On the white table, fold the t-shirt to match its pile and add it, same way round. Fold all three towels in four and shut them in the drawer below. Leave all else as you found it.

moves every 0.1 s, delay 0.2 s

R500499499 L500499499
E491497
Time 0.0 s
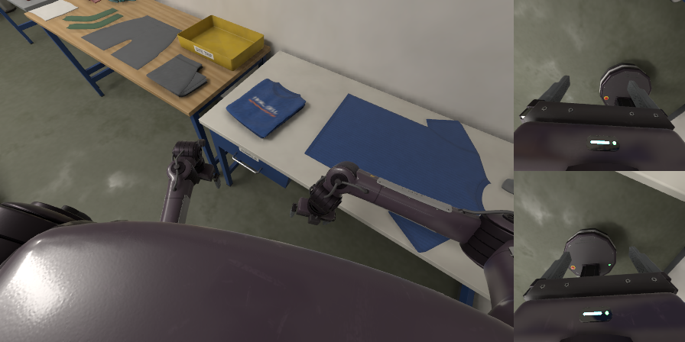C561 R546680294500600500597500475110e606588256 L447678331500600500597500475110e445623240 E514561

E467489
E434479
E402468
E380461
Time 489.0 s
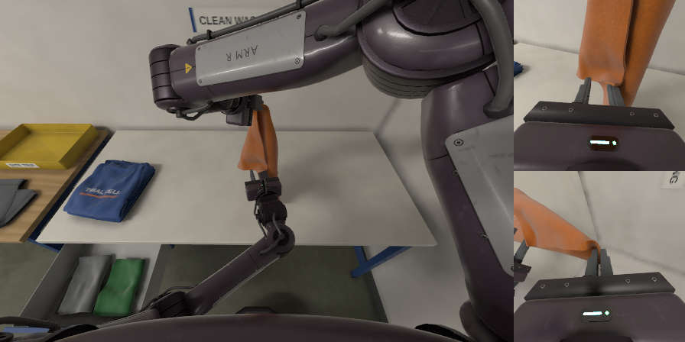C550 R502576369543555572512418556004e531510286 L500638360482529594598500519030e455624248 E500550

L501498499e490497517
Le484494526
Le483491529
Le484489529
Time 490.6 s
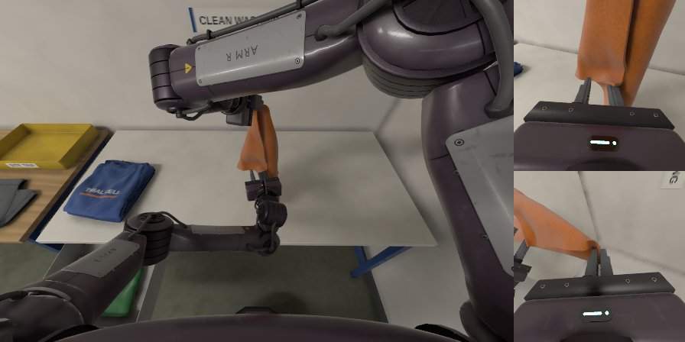C550 R502576369543555572512418556004e531510286 L500638360482529594598500519030e441600288 E500550

Le497479514
Le495482511
Le493485509
Le492488506
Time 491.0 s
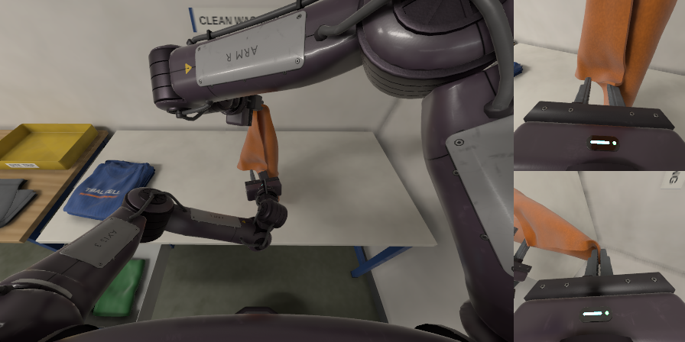C550 R502576369543555572512418556004e531510286 L500638361482529594598500519030e441589295 E500550

L500499497e491491504
Le490492503
Le491493503
L500499499504500500500
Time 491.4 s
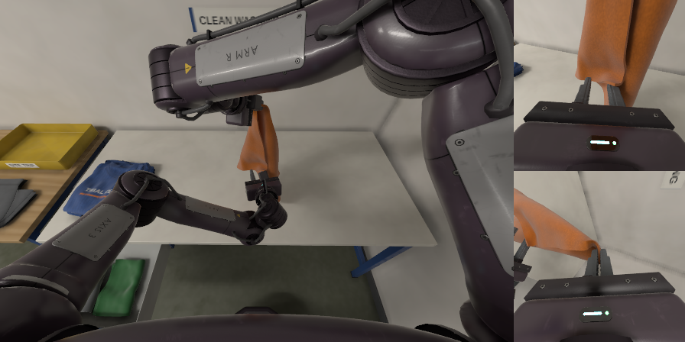C550 R502576369543555572512418556004e531510286 L500638360481529594598500519030e439583298 E500550

L500500500509500501500
L500499501511500502500
L500499501511500503500
L499499500512500503500
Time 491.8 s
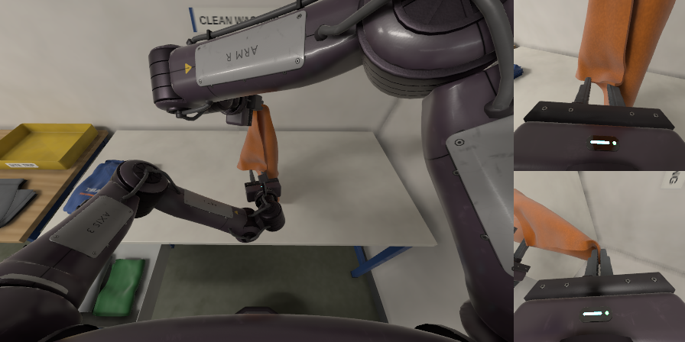C550 R502576369543555572512418556004e531510286 L500639361481520596598500519030e445578300 E500550

L499499500512500502500e516493501
L499499500512500502500e507490502
L498499500511500503500
L499499500511500502500
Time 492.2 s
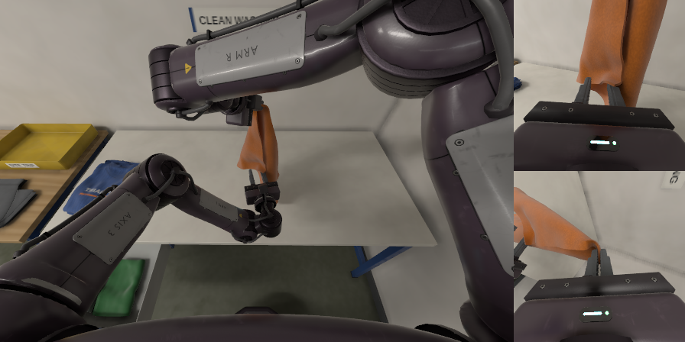C550 R502576369543555572512418556004e531510286 L499639362481501598598500519030e453574301 E500550

L499500500511499502500
L499500500511500502500
L499499500511500502500
L500498500508500502500
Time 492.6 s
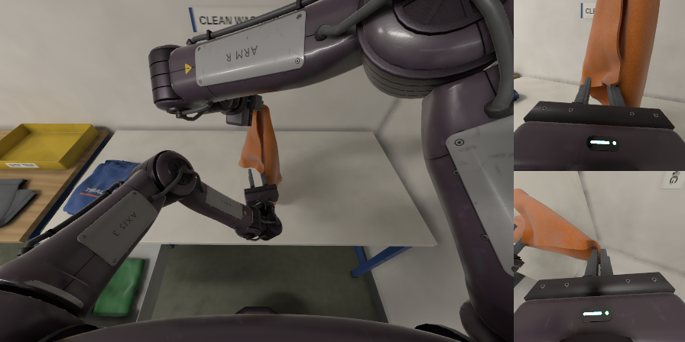C550 R502576369543555572512418556004e531510286 L498639362481481596598500519030e457576300 E500550

hold
hold
hold
hold
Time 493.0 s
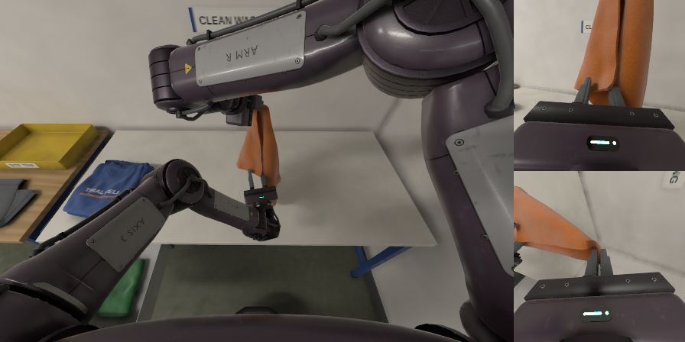C550 R502576369543555572512418556004e531510286 L498638363482474595598500519030e459578298 E500550

hold
hold
hold
L500499498
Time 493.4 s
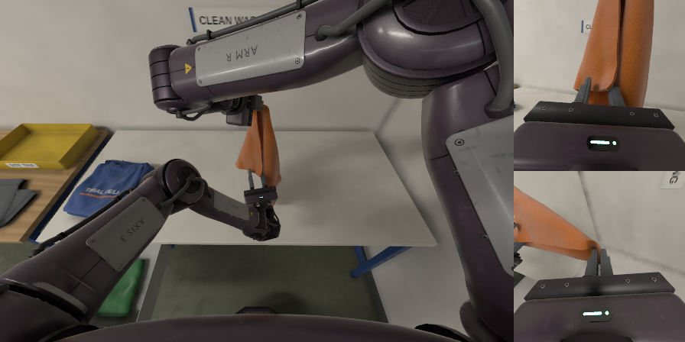C550 R502576369543555572512418556004e531510286 L498639363482474595598500519030e459578298 E500550

hold
hold
L500499499
hold
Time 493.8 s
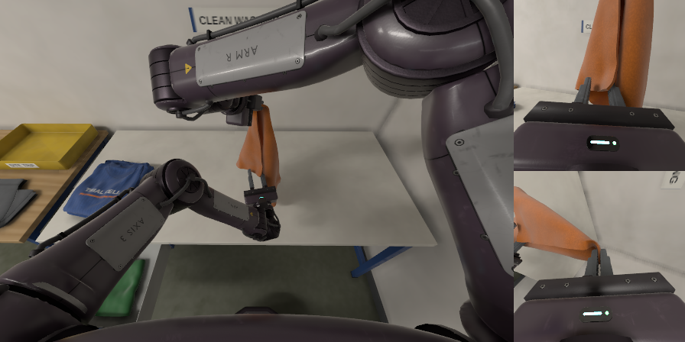C550 R502576369543555572512418556004e531510286 L498639363482474595598500519030e459578298 E500550

hold
hold
hold
hold
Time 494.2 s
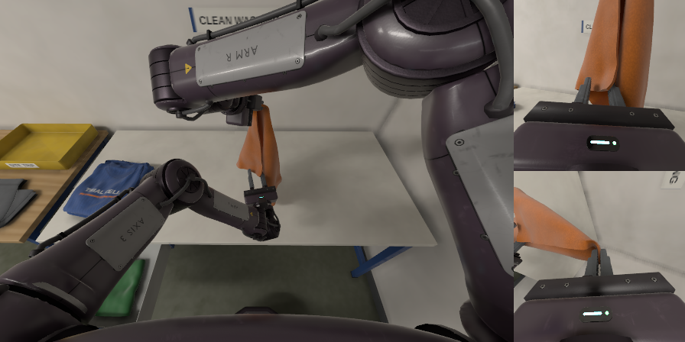C550 R502576369543555572512418556004e531510286 L498639363482474595598500519030e459578298 E500550

hold
hold
hold
hold
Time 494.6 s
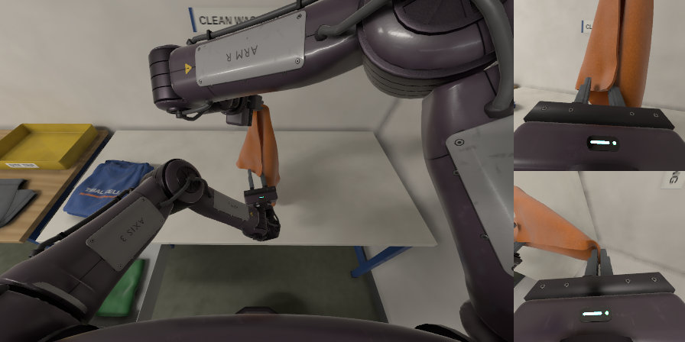C550 R502576369543555572512418556004e531510286 L498639363482474595598500519030e459578298 E500550

hold
hold
hold
hold
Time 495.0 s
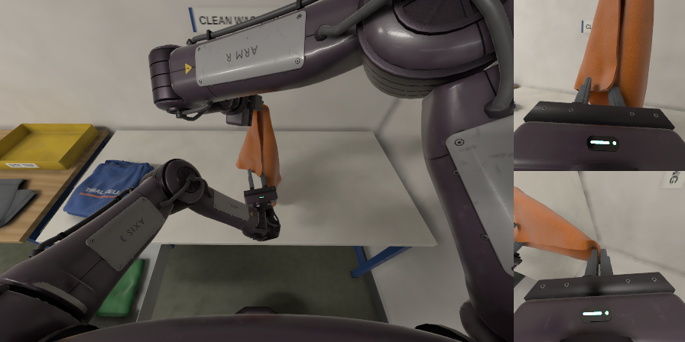C550 R502576369543555572512418556004e531510286 L498639363482474595598500519030e459578298 E500550

hold
hold
hold
hold
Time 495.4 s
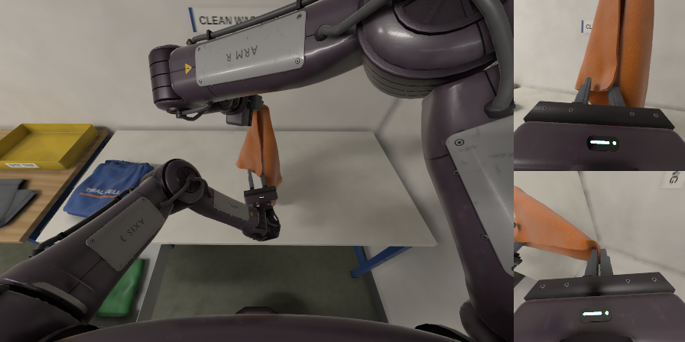C550 R502576369543555572512418556004e531510286 L498639363482474595598500519030e459578298 E500550

hold
hold
hold
hold
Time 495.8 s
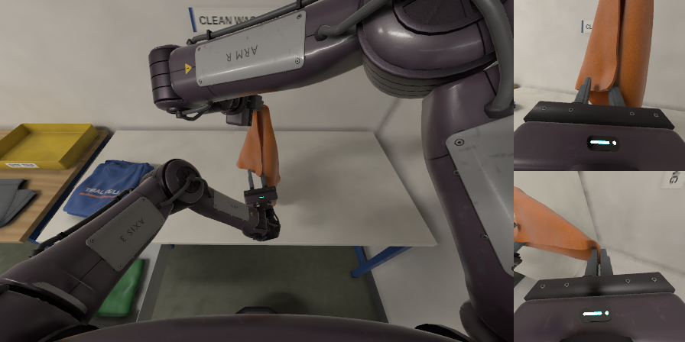C550 R502576369543555572512418556004e531510286 L498639363482474595598500519030e459578298 E500550

L500499498500500500490
L500499498500500500480
L500499498
L501499498500500500471
L501499497
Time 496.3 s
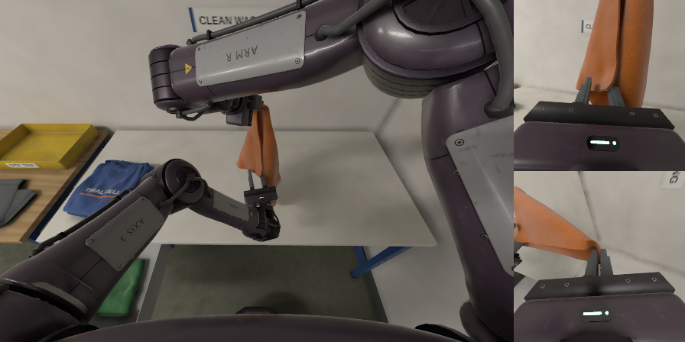C550 R502576369543555572512418556004e531510286 L498639362482474595598500519015e459578298 E500550

hold
hold
hold
hold
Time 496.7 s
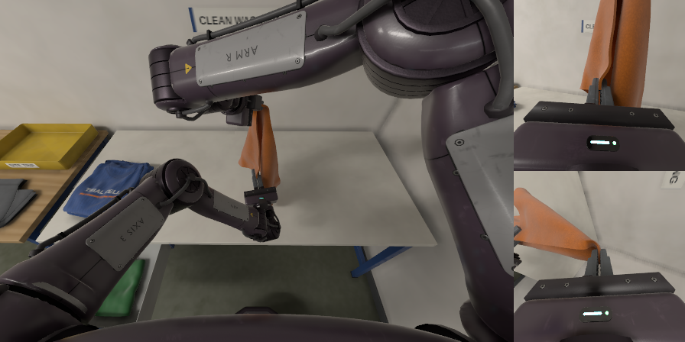C550 R502576369543555572512418556004e531510286 L498639362482474595598500519003e459578298 E500550

hold
hold
hold
hold
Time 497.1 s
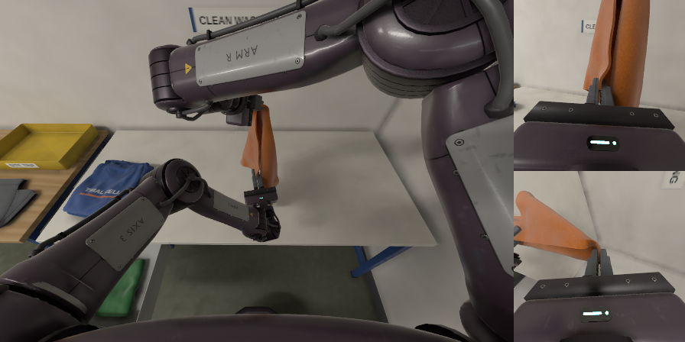C550 R502576369543555572512418556004e531510286 L498639362482474595598500519003e459578298 E500550

hold
hold
hold
hold
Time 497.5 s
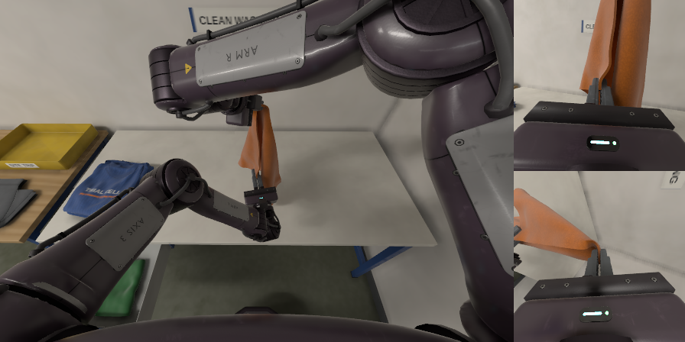C550 R502576369543555572512418556004e531510286 L498639362482474595598500519003e459578298 E500550

hold
hold
hold
hold
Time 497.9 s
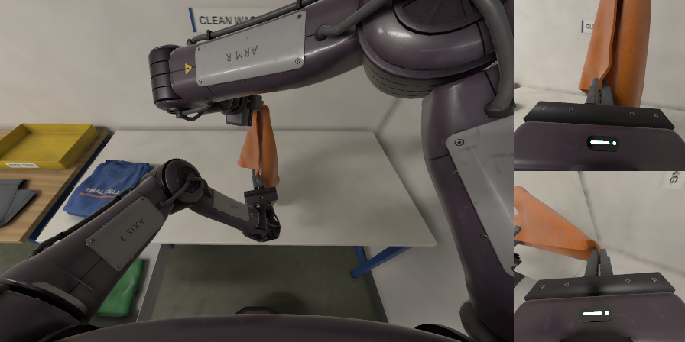C550 R502576369543555572512418556004e531510286 L498639362482474595598500519003e459578298 E500550

hold
hold
hold
hold
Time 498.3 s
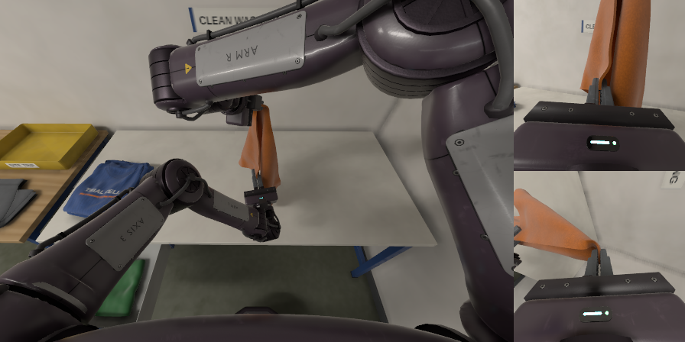C550 R502576369543555572512418556004e531510286 L498639362482474595598500519003e459578298 E500550

hold
hold
hold
hold
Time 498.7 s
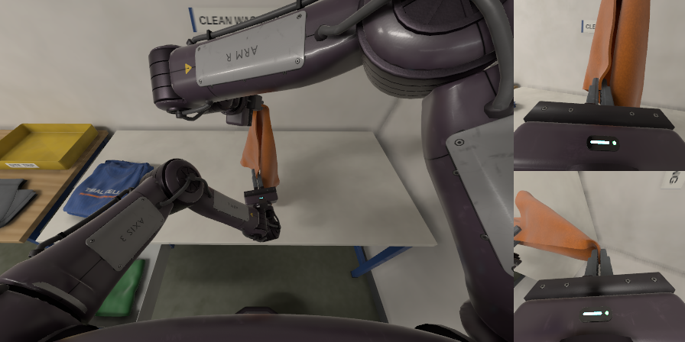C550 R502576369543555572512418556004e531510286 L498639362482474595598500519003e459578298 E500550

hold
hold
hold
hold
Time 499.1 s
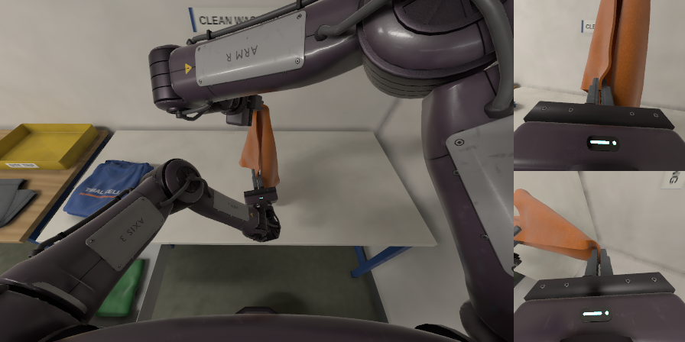C550 R502576369543555572512418556004e531510286 L498639362482474595598500519003e459578298 E500550

hold
hold
hold
hold
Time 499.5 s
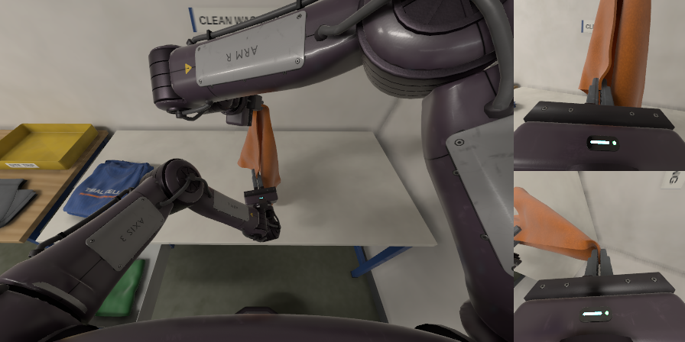C550 R502576369543555572512418556004e531510286 L498639362482474595598500519003e459578298 E500550

hold
hold
hold
hold
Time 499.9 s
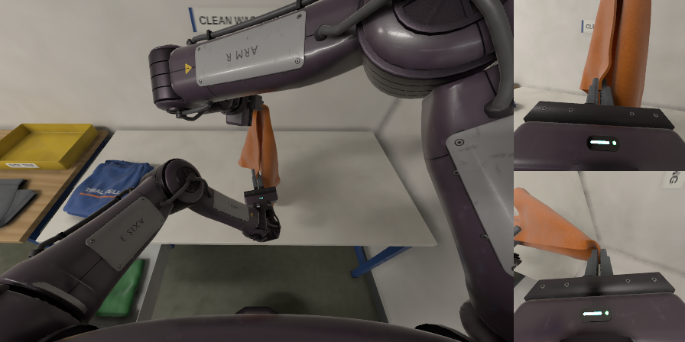C550 R502576369543555572512418556004e531510286 L498639362482474595598500519003e459578298 E500550

hold
hold
hold
hold
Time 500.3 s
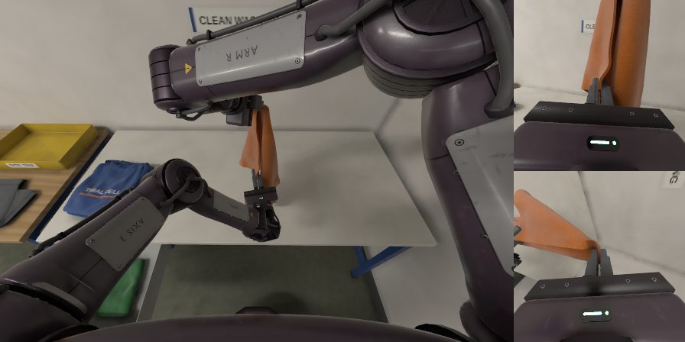C550 R502576369543555572512418556004e531510286 L498639362482474595598500519003e459578298 E500550

hold
hold
hold
hold
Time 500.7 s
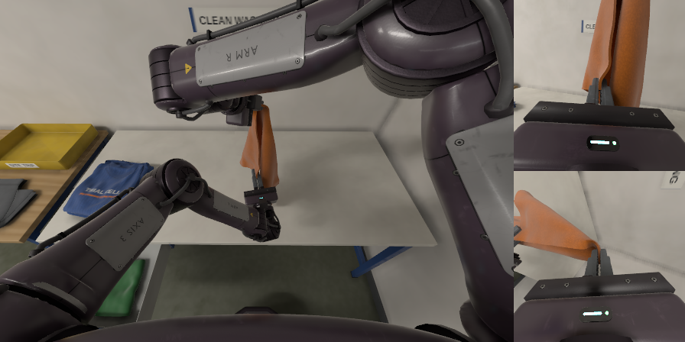C550 R502576369543555572512418556004e531510286 L498639362482474595598500519003e459578298 E500550

hold
hold
hold
hold
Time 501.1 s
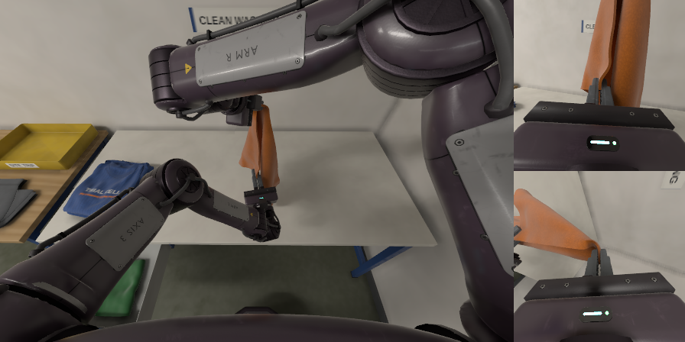C550 R502576369543555572512418556004e531510286 L498639362482474595598500519003e459578298 E500550

hold
hold
R504501496501497501500 L494496497493501502500
R508503494501495503500e517490499 L487493496486502504500
R510503492502494503500 L485492495484503504500
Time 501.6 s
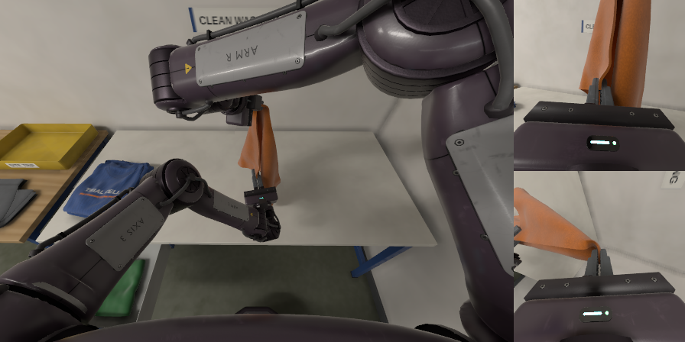C550 R503577368541555573512418556004e533509286 L497638362482478596598502519003e456575300 E500550

R509503491502494503500 L485492494484504504500
R509504492501493503500 L485492495484504505500
R509504493501494502500 L485492495483503505500
R509504493502494502500 L485492495483503505500
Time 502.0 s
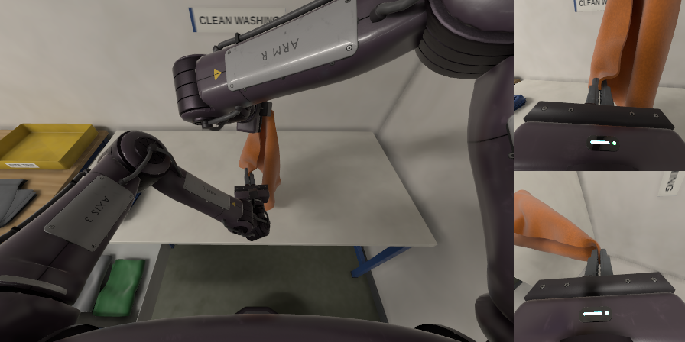C550 R507579366532555578510417554004e543504285 L490635360488502599599513511003e441563304 E500550

R509504493502494503500 L485492494484503505500
R509503492502493503500 L485493493484503505500
R509503492502493502500 L486492493485504505500
R509503492501494502500 L489489495490508507500e473484491
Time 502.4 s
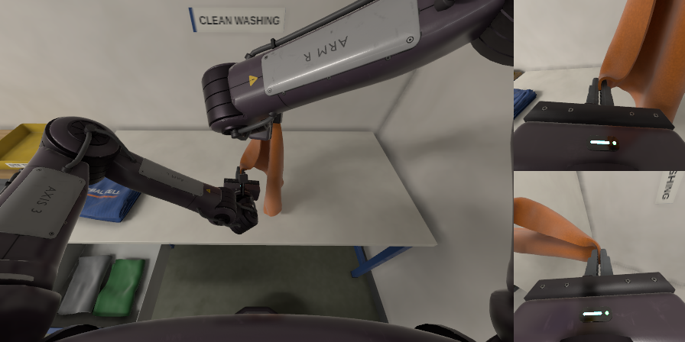C550 R510581363522553582508416553004e552502284 L483632358492526596598522502003e421557301 E500550

R509503493501495502500 L492487496496511510500
R509504494502495502500 L494486497499511511500
R509504494502494502500 L495488496500511511500
R509503494501494502500e518499497 L494487496500512511500
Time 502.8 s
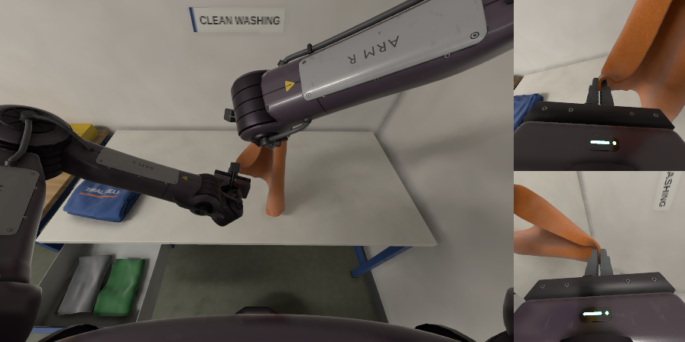C550 R514582361513552585506414551004e561501284 L479627356501535594593534486003e414546299 E500550

R508502494501495502500 L493488496499511511500e511460495
R506501494502496502500 L495491496498509509500e484488490
R504502494501496501500 L495492496499507507500e462511486
R502502496501497501500 L493491498500507506500e466512486
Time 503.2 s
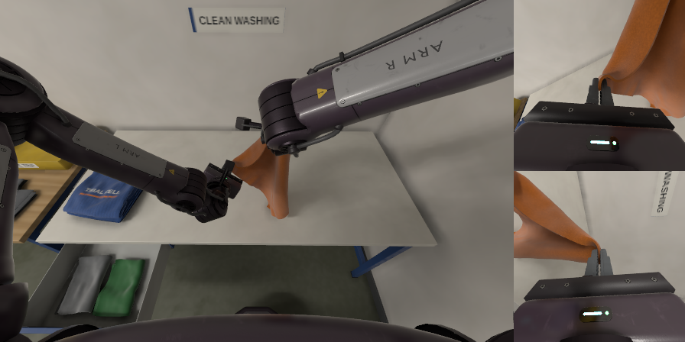C550 R517584359505550586505414550004e567500282 L476622355511537592583548471003e413532296 E500550

R503502496501497501500 L493490498500508506500e475505486
R506502494501495501500e520506500 L494489497500510509500e476500484
R509502493502494502500e528510500 L495488496500512511500e475499481
R510503493502495503500e529512499 L496487495500512511500e476497479
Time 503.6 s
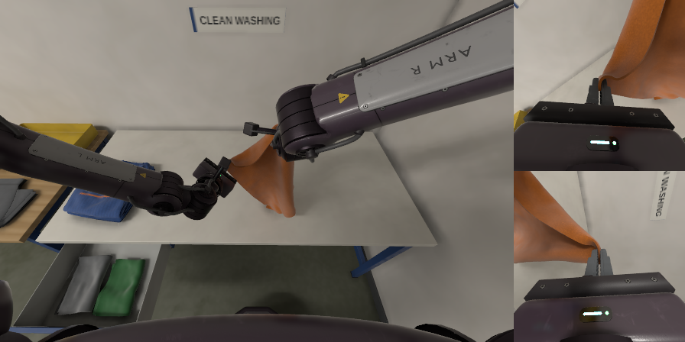C550 R519585357499549587503413549004e575501280 L474619354517539590573556461003e401534289 E500550

R510504493502494502500e529513497 L495485495501512511500e478497478
R509504493502493502500e532515494 L496482495503512512500e479499479
R508504493502493502500e534517492 L498479496506513512500e482501481
R508504493502494502500e534518490 L500478496507513512500e482504480
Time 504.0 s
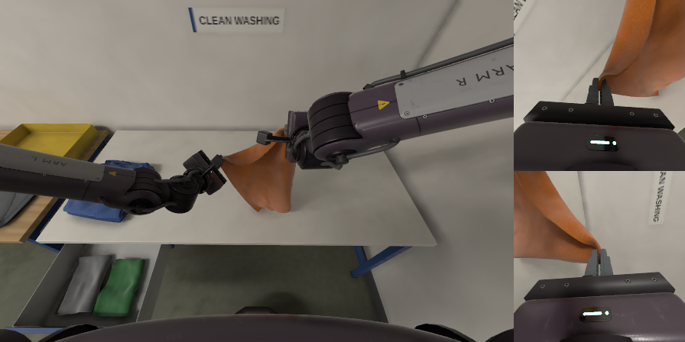C550 R523587354488547588502412547004e588506278 L471611353528541587551570450003e390533280 E500550

R509504492502494503500e534519487 L500478497507513512500e481508478
R509504492502493503500e534521485 L500479496507513512500e481511477
R509503492502493503500e533522483 L500479495507513512500e482512477
R509503492502493502500e530523482 L500479495507513512500e484512477
